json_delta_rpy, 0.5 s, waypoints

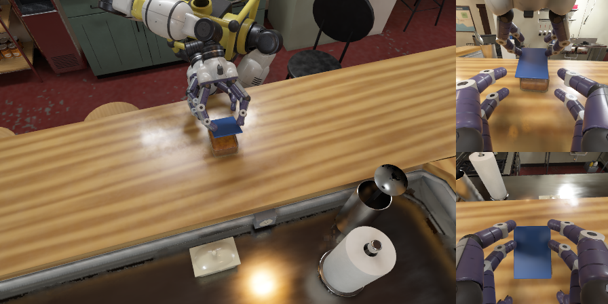R 664 420 1227, 59 49 -64, 64 -77 0, 75, tips 29 -50 234, 29 50 235, -29 55 235, -29 -55 235. L 550 318 1151, 72 69 -12, 69 -72 0, 124, tips 30 75 235, 29 -75 235, -29 -75 235, -29 74 234. Camera 1333 750 2152, -50 -24 -83, -43 90 0

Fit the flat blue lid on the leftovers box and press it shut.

{"right": {"position": {"x": 9.1, "y": -5.2, "z": -17.8}, "rotation": {"roll": 0.1, "pitch": -0.1, "yaw": -1.3}, "thumb": {"thumb_x": 0.0, "thumb_y": -0.3, "thumb_z": 0.1}, "index": {"index_x": 0.0, "index_y": 0.4, "index_z": 0.1}, "middle": {"middle_x": 0.0, "middle_y": -29.6, "middle_z": -7.5}, "ring": {"ring_x": 0.0, "ring_y": 29.4, "ring_z": -7.5}}, "left": {"position": {"x": 2.2, "y": 1.4, "z": -1.9}, "thumb": {"thumb_x": 0.0, "thumb_y": -0.3, "thumb_z": 0.0}, "index": {"index_x": 0.0, "index_y": 0.3, "index_z": 0.0}, "middle": {"middle_x": 0.0, "middle_y": 0.3, "middle_z": 0.0}, "ring": {"ring_x": 0.0, "ring_y": 0.8, "ring_z": 0.0}}}
